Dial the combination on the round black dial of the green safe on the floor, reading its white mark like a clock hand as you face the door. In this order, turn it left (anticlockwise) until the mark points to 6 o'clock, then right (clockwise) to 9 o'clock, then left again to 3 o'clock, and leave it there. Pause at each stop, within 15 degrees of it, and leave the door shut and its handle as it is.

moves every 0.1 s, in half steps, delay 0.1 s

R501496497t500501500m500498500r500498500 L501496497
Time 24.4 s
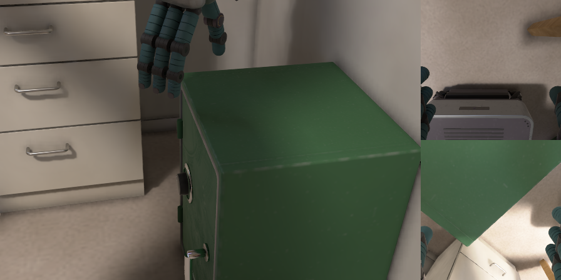C531 R491619529500600499447499415202t500381732i537616735m500616735r463616735e489424500 L294648449500600499552500585202t500620732i537383734m500383734r463383734e309452428

R501496497t500493496m500496500r500496500
Rt500514505m500483505r500483505
Rt500517506m500483505r500483505 L500498500
Rt500517506m500483504r500483504
Rt500511503m500485503r500482504
Rt500508502m500487502r500482503
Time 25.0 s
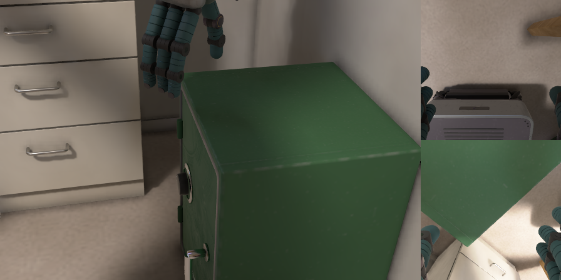C531 R491619529500600499447499415175t500394736i537616735m500597740r463597740e489424500 L294648449500600499552500585202t500620732i537383734m500383734r463383734e309452428

Rt500507501m500489501r500482502
Rt500507501m500493500r500482502
Rt500508501m500494500r500482501
Rt500508501m500494499r500482500
Rt500508500m500494499r500482499
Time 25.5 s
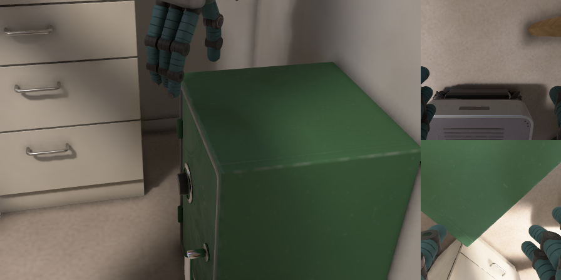C531 R491619529500600499447499415148t500405739i537616735m500582741r463569743e489424500 L294648449500600499552500585202t500620732i537383734m500383734r463383734e309452428

Rt500507500m500495499r500483499
Rt500507500m500494499r500483498
Rt500507500m500494499r500483498
Rt500508499m500494499r500483497
R501494497t500508499m500495499r500483496
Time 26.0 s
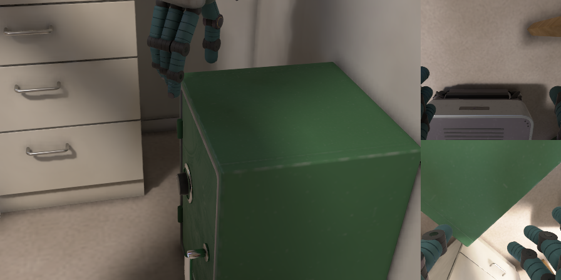C531 R491619529500600499447499415127t500416739i537616735m500572740r463541741e489424500 L294648449500600499552500585202t500620732i537383734m500383734r463383734e309452428

Rt500509499m500495499r500483496
R501494497t500510498m500495498r500484495
Rt500510498m500495498r500484494
Rt500510497m500496498r500484494
R496496497501502502500t500510497m500495498r500485493
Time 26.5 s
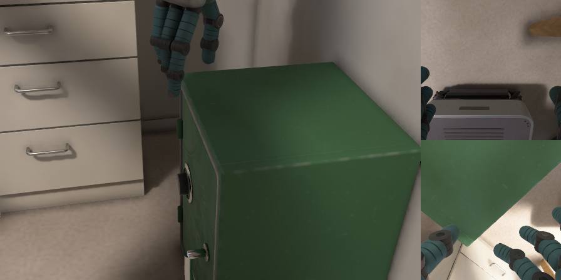C531 R491618528500600499447499415104t500430737i537616735m500563737r463515734e489423500 L294648449500600499552500585202t500620732i537383734m500383734r463383734e309452428

R482492496504508503500t500510497m500495498r500485493
R464486491506518504500t500509497r500485492
R440478487510530506500r500486492
R425474484512540510500r500486491
R422474483513544512500r500487491
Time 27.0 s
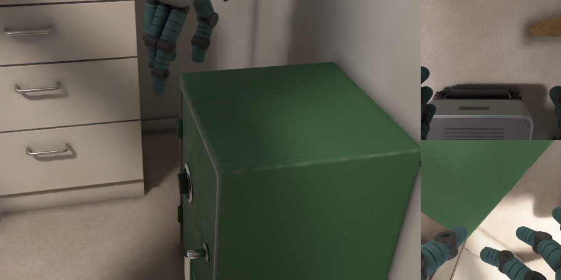C531 R484616527497600504437501423085t500444733i537616735m500557735r463491723e485420502 L294648449500600499552500585202t500620732i537383734m500383734r463383734e309452428

R427480483513544512500r500487490
R432486485512546510500r500490492
R437490485512546510500r500493493
R441494485513544512500r500496494
R450500485513544512500r500497495e504522507
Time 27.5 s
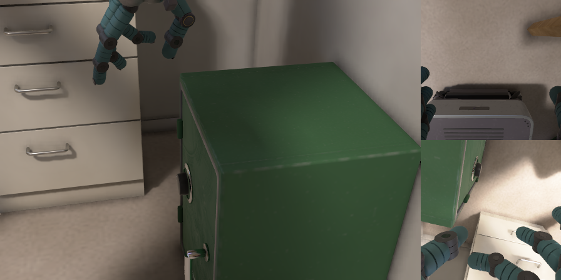C531 R465612524494598519410503456084t500445732i537616735m500557735r463473709e474415507 L294648449500600499552500585202t500620732i537383734m500383734r463383734e309452428

R453506487513546512500r500498495e508532507
R459508489512546510500r500498495e507536510
R463512489512544510500r500498495
R468514489513544509500r500498495
R474520488515544508500r500498495
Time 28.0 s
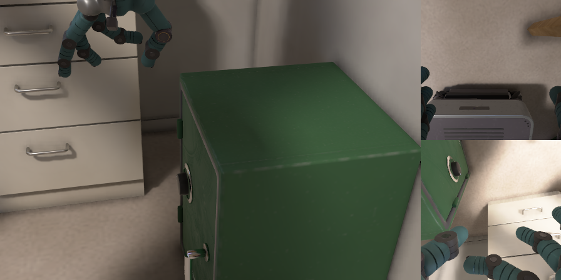C531 R454614522497595532400497498083t500445732i537616735m500557735r463469700e474423510 L294648449500600499552500585202t500620732i537383734m500383734r463383734e309452428

R477522489515544508500r500498495
R482526491518544509500r500498495e526582503
R485528492518546509500r500499495e528594497
R488532490517546507500r500499495e525598496
R491534491519544506500r500499495
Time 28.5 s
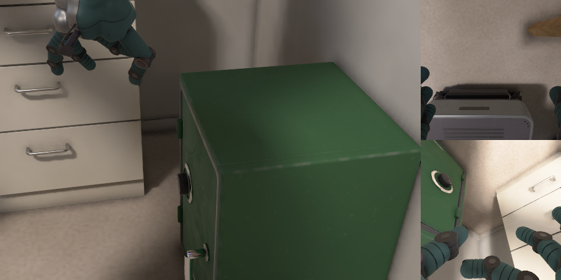C531 R449621520507589544408488538083t500445732i537616735m500557735r463466692e478442511 L294648449500600499552500585202t500620732i537383734m500383734r463383734e309452428

R493536490521542505500r500499495
R497538490522542504500r500499495e517618485
R503540492524542504500r500499495e515626477
R504542491525542505500r500499495e511624472
R504544491527542504500r500499495e502630468
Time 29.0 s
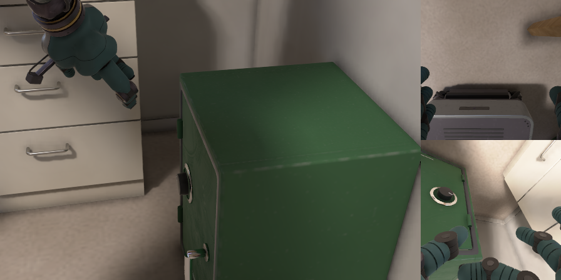C531 R448631518524582553432475569083t500445732i537616735m500557735r463464684e482470508 L294648449500600499552500585202t500620732i537383734m500383734r463383734e309452428

R506544490528542502500r500500495e496632462
R508546489530540501500r500500495e490630458
R511546490531538500500r500500495e485626452
R511546490533536499500r500500495e479624448
R510544488535534498500r500500495e472620445
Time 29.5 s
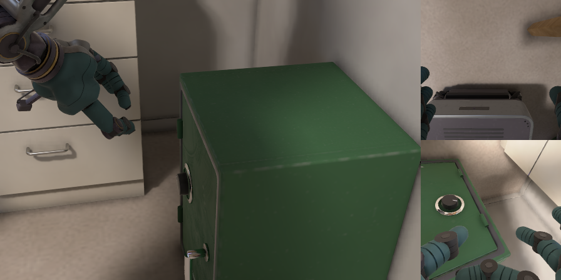C531 R451643517544569558462455581083t500445732i537616735m500557735r463464676e482502498 L294648449500600499552500585202t500620732i537383734m500383734r463383734e309452428

R512544487538532499500r500500495
R512544487539530498500r500500495
R512544487538528496500r500500495
R510542488540526496500r500500495
R510542488542524495500r500501495
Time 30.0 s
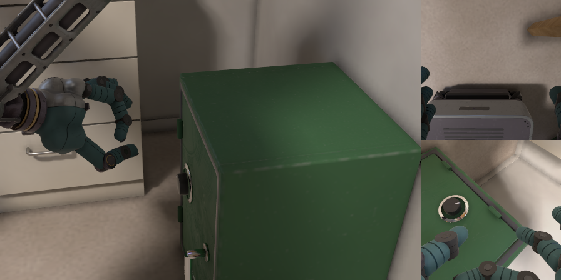C531 R455654514564548560485431570083t500445732i537616735m500557735r463464667e472531483 L294648449500600499552500585202t500620732i537383734m500383734r463383734e309452428

R507538487542520495500r500501495e415578455
R504528489532512497500r500501495e420552479
R502518495524504499500r500501495e438530493
R502516495516504501500r500501495e432514512
R498518492513504500500e403502535
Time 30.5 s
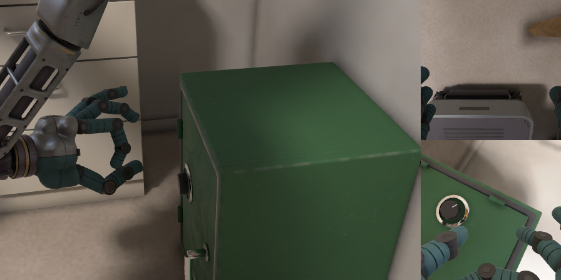C531 R457663511576524561491411545083t500445732i537616735m500557735r463465659e453550473 L294648449500600499552500585202t500620732i537383734m500383734r463383734e309452429

R496518491509504500500e379494549
R499510498508506498500e372486548
R501496506507508501500e398482537
hold
R498494505
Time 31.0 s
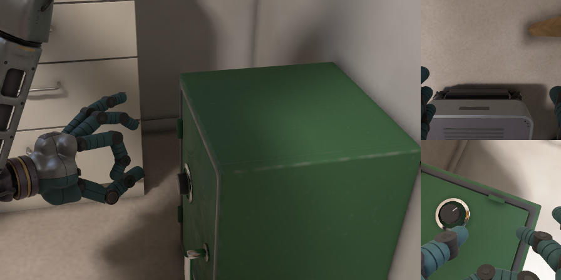C531 R458666510577515563490406534083t500445732i537616735m500557735r463466656e425550480 L294648449500600499552500585202t500620732i537383734m500383734r463383734e309452429

hold
hold
hold
hold
R501504497e495510498 L501504497e500510500
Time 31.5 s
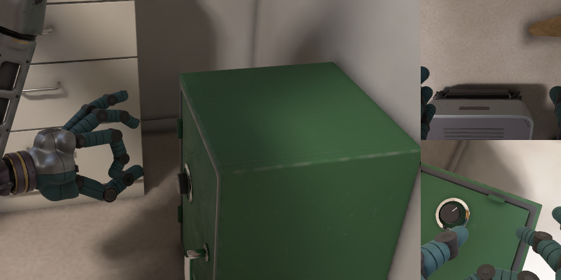C531 R458666511578516560492407535083t500445732i537616735m500557735r463466656e424548482 L294648449500600499552500585202t500620732i537383734m500383734r463383734e309452428

R501518497e495522498 L501516497e500524500
R499532498e496538497 L501532497e500540500
R500542500e495548494 L500544500e501552502
R502550499e492554488 L500550500e501558502
R502546499e496550491 L499546498e501554502
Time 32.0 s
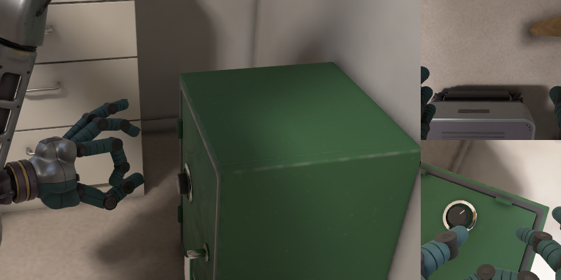C531 R458672511578516560492407535083t500445732i537616735m500557735r463466656e423555481 L294655449500600499552501585202t500620732i537383734m500383734r463383734e309459428

R500538500e499544498 L499540498e500546500
R499536498e501540502 L502536499e500544500
R499536498e500542500 L502538499e501544502
R502536499e499542498 L501538497e503544501
R502536499e497540499 L499536498e500542500
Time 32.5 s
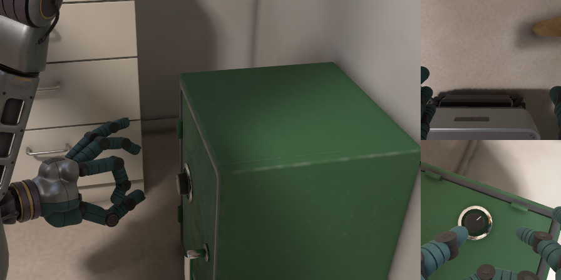C531 R458684511578516560492407535083t500445732i537616735m500557735r463466656e423566480 L294667449500600499552501585202t500620732i537383734m500383734r463383734e309471428

R500534500e498540501 L500532500e500540500
R499534498e500542500 L500534500e501542502
R502534499500500500500e500542500 L502536499e503544501
R502530499e502538504 L501532497e500538500
R500518500e503528510 L499518498e500526500
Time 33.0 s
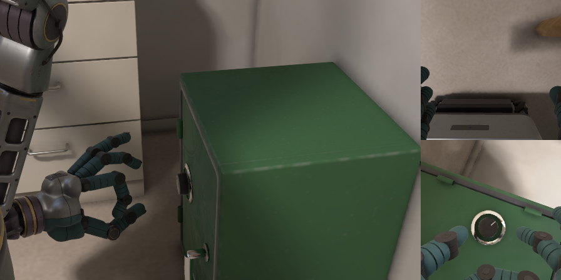C531 R458694511578516560492407535083t500445732i537616735m500557735r463466656e423577481 L294677449500600499552501585202t500620732i537383734m500383734r463383734e309481428

L500504500
L500496500
hold
hold
hold
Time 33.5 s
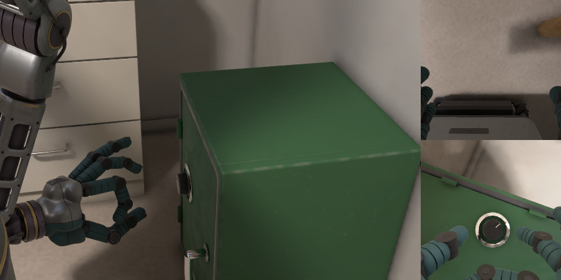C531 R458697511578516560492407535083t500445732i537616735m500557735r463466656e424580482 L294679449500600499552500585202t500620732i537383734m500383734r463383734e309483428

R521496505e496496506
R547494514e501488515
R570494523e518484518
R581494524e535486516
R578494522e539488512
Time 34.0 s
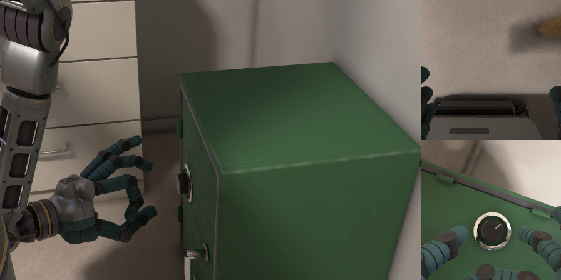C531 R466697513578515561491407535083t500445732i537616735m500557735r463466656e425578484 L294680449500600499552500585202t500620732i537383734m500383734r463383734e309484428

R562494516e533490508
R543494510
R530494507500500500500
hold
R504498500
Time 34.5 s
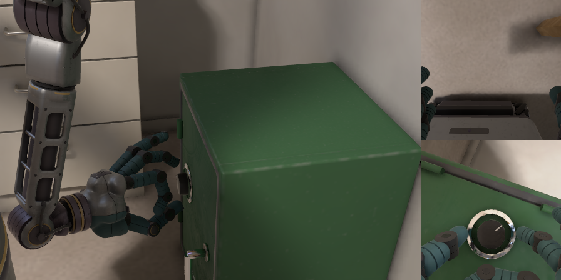C531 R481696518578515560492407535083t500445732i537616735m500557735r463466656e433575487 L294680449500600499552500585202t500620732i537383734m500383734r463383734e309484428

hold
hold
Rt500516500m500488500
Rt500518500m500491502
Rt500515500m500491502
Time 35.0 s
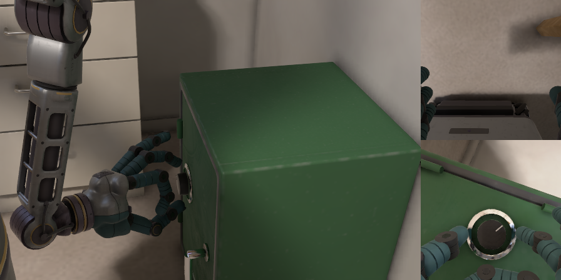C531 R481696518578515560492407535078t500448732i537616735m500554735r463466656e433575486 L294680449500600499552500585202t500620732i537383734m500383734r463383734e309484428

Rm500490501
Rm500488500
Rt500504499m500488499
Rt500506499m500488499
Rt500507498m500487498
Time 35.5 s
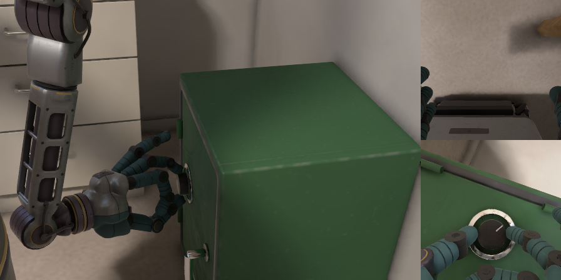C531 R481696518578515560492407535048t500462732i537616735m500538736r463466656e433575486 L294680449500600499552500585202t500620732i537383734m500383734r463383734e309484428

Rt500509497
Rt500510497m500488497
Rt500511496
Rt500512496
R500496500498500501500
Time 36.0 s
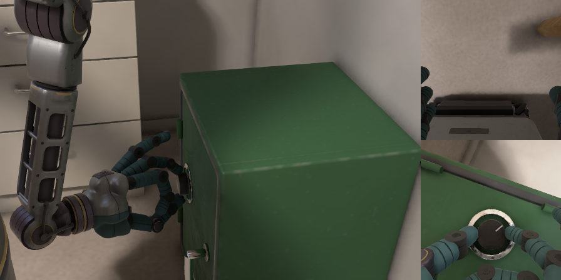C531 R481696518578515560491407535046t500463732i537616735m500537737r463466656e433575486 L294680449500600499552500585202t500620732i537383734m500383734r463383734e309484428

R500494500491500500500
R500494500482500496500
R501492502467502492500
R499492503455502491500
R498490505447502488500
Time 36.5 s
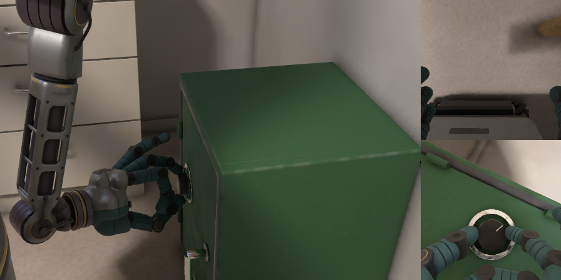C531 R482696518579520558488412547046t500463732i537616735m500537737r463466656e433572490 L294680449500600499552500585202t500620732i537383734m500383734r463383734e309484428

R499490507442502487500
R499492507442504487500e502442548
R500492509442504487500e503446541
R500492509442504487500e499454534
R500492509442502487500
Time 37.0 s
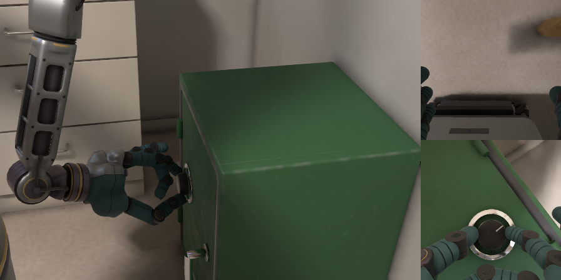C531 R481696518582537543479449583045t500463732i537616735m500537737r463466656e433557503 L294680449500600499552500585202t500620732i537383734m500383734r463383734e309484428

R501494511442502487500t500501500
R501494511442502487500
R501496511442504487500t500503501
R502496508442504487500t500506500e494500501
R504496507442502487500t500510499e494514492
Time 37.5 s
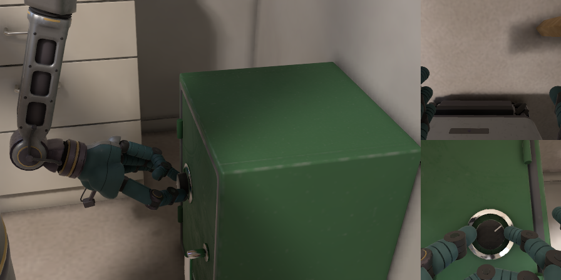C531 R481695519588543520477501597046t500460733i537616735m500535736r463466656e429549509 L294680449500600499552500585202t500620732i537383734m500383734r463383734e309484428

R505498506442500487500t500514497
R504498507442500487500
R504498507444500486500
R504500507446498487500
R505500506452498488500
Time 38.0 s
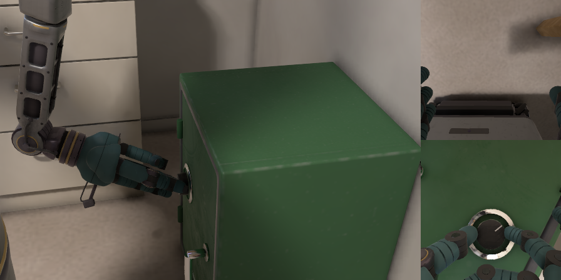C531 R480696519593537496482554582046t500462733i537617735m500536736r463466656e425556504 L294680449500600499552500585202t500620732i537383734m500383734r463383734e309484428

R504498504462498492500
R505498502477498494500
R505496502489496496500
hold
hold
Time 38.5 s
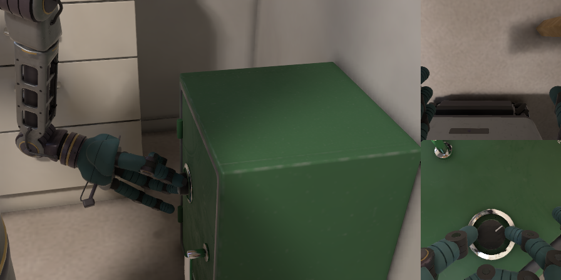C531 R480696520595528486486578561046t500462733i537617735m500536736r463466656e418568495 L294680449500600499552500585202t500620732i537383734m500383734r463383734e309484428

hold
hold
hold
hold
hold
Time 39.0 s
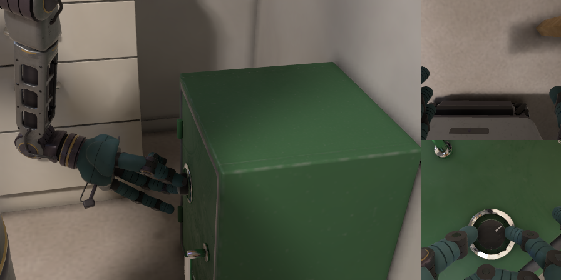C531 R480696520595528487486578561046t500462733i537617735m500536736r463466656e419568495 L294680449500600499552500585202t500620732i537383734m500383734r463383734e309484428

hold
hold
hold
hold
R505496502503500501500
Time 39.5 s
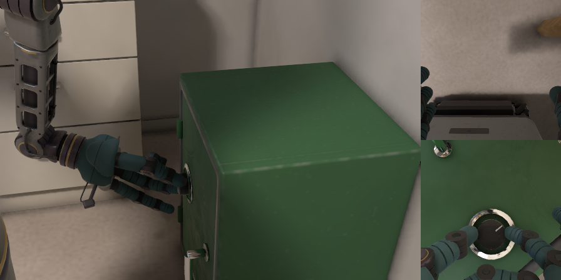C531 R480696520595528487486578561046t500462733i537617735m500536736r463466656e419568495 L294680449500600499552500585202t500620732i537383734m500383734r463383734e309484428

R505496502511500504500
R505496502522500504500
R505494502538500508500
R504494500551500513500
R506494499559500515500t500502498
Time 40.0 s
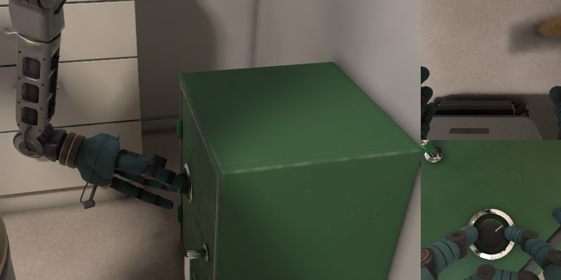C531 R480696519594532492483567572046t500462733i537617735m500536736r463466656e422562500 L294680449500600499552500585202t500620732i537383734m500383734r463383734e309484428

R506494499563500515500t500503497e531452531
R505494497563502515500t500506496
R504494496563502515500t500510496
R504496494563500515500t500513496
R502496495563500515500t500517496e513506496
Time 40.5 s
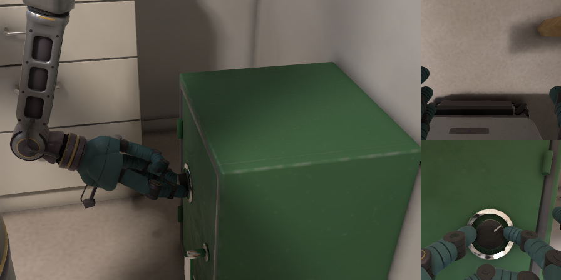C531 R481695519589543514477516596046t500460731i537617735m500534736r463466656e428549509 L294680449500600499552500585202t500620732i537383734m500383734r463383734e309484428

R502498495563500515500
R502498495563502515500
R500500496561500514500
R501500497555500513500
R499500498543500510500
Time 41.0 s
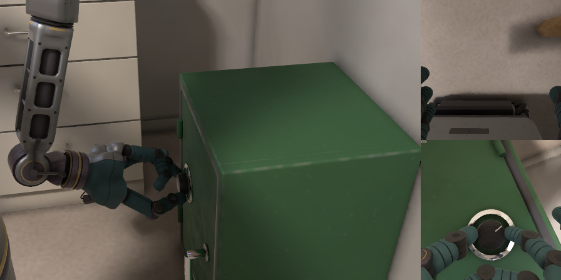C531 R481695518583540538480458588045t500462732i537617735m500536736r463466656e431553506 L294680449500600499552500585202t500620732i537383734m500383734r463383734e309484428

R499498498530500505500
R498498501515500504500
hold
hold
R499496503500500500500
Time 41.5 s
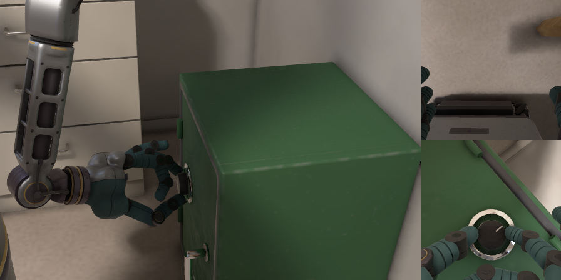C531 R481696518581534547482437576045t500463732i537617735m500537736r463466656e431560502 L294680449500600499552500585202t500620732i537383734m500383734r463383734e309484428

hold
hold
hold
hold
hold
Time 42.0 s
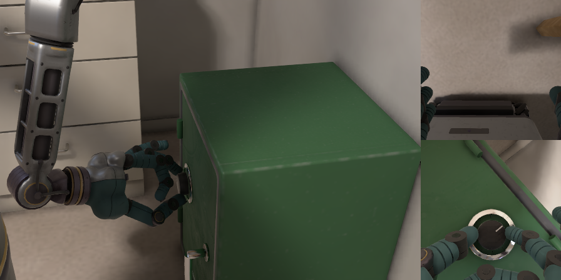C531 R481696518581534547482437576045t500463732i537617735m500537736r463466656e431560501 L294680449500600499552500585202t500620732i537383734m500383734r463383734e309484428

hold
hold
hold
R499496503498500501500
R497496504490500498500e504492504
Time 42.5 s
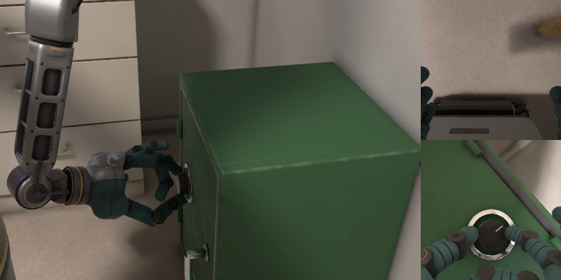C531 R481696518581534547482437576045t500463732i537617735m500537736r463466656e431560502 L294680449500600499552500585202t500620732i537383734m500383734r463383734e309484428

R497494504479502495500
R498494505464502491500
R497494508450502489500
R498494510443502488500
R498494510437502487500
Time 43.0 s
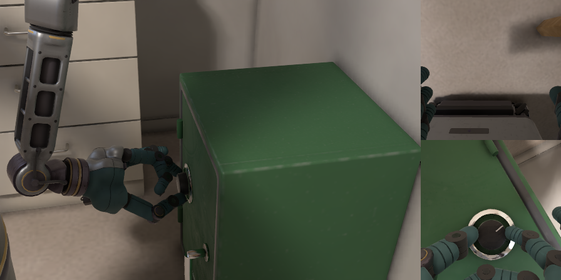C531 R481696518584539539479458588045t500463732i537617735m500537737r463466656e430554505 L294680449500600499552500585202t500620732i537383734m500383734r463383734e309484428

R499494512437502485500t500501501e496478515
R499496512437502485500e496490506
R501496511437502487500t500503501e493502499
R502498508437502487500t500506499e487516491
R502498508437502487500t500510498e484532481
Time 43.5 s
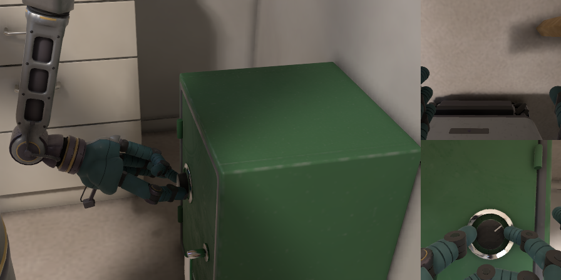C531 R481695519589543514477516596046t500460733i537617735m500535736r463466656e428549509 L294680449500600499552500585202t500620732i537383734m500383734r463383734e309484428

R503498505437500487500t500513496
R503498505442500487500
R503500505446498487500
R502498504459498489500t500504498
R504498503472498494500t500506497
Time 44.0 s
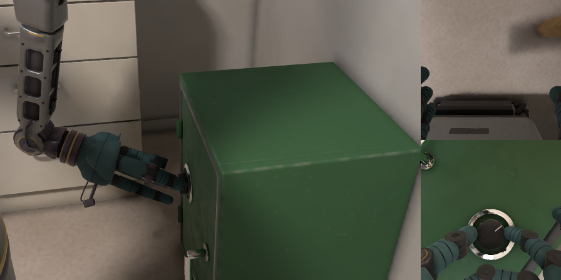C531 R480696520594533491484566573046t500461733i537617735m500536736r463466656e422561501 L294680449500600499552500585202t500620732i537383734m500383734r463383734e309484428

R503496501487498497500t500509497
Rt500512496
Rt500515496
Rt500517496
R503496501t500483500m500511500
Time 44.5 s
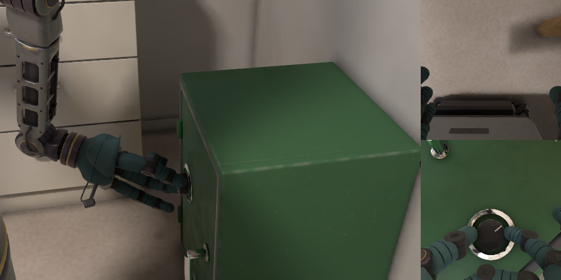C531 R480696520595529488485576564046t500461732i537617735m500536736r463466656e419566497 L294680449500600499552500585202t500620732i537383734m500383734r463383734e309484428

hold
Rt500483499m500510500
Rt500487499m500510499
Rt500496500m500510499
Rt500501500m500507499
